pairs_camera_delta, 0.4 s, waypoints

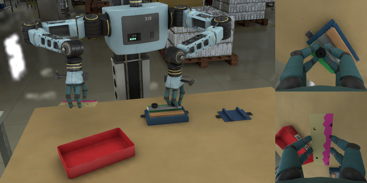R -246 45 1140, 4 97 23, 12 -24 96, 43, tips 18 -30 131, 19 30 131, -19 30 131, -19 -30 131. L 166 49 1247, 5 91 42, -56 37 -74, 10, tips 19 14 131, 19 -13 131, -19 -13 131, -19 13 131. Base. Camera 1412, -5 -91 -42

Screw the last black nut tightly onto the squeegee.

R: position x=+51 y=+42 z=-90 rotation rx=+4.7 ry=-14.7 rz=-4.5 grip=-14 thumb thumb_x=+0 thumb_y=+13 thumb_z=-2 index index_x=+0 index_y=-24 index_z=-8 middle middle_x=+0 middle_y=-24 middle_z=-7 ring ring_x=+0 ring_y=+23 ring_z=-6 | L: position x=+0 y=+0 z=+1 rotation rx=-2.2 ry=-44.1 rz=-20.3 grip=+6 thumb thumb_x=+0 thumb_y=+2 thumb_z=+0 index index_x=+0 index_y=-4 index_z=+0 middle middle_x=+0 middle_y=-3 middle_z=+0 ring ring_x=+0 ring_y=+4 ring_z=+0 | base forward=+0 left=+0 turn_left=+0.0
